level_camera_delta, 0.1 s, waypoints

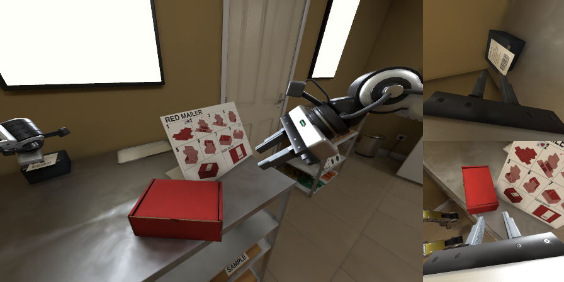R 122 175 285, -62 73 30, 11 -29 95, 40. L -631 252 424, -71 55 44, 37 82 -44, 30. Base. Camera 1258, 0 43 90, 100 0 0

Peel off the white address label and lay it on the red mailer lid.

R500500500500500500500 L497534503500500500500 B500500500
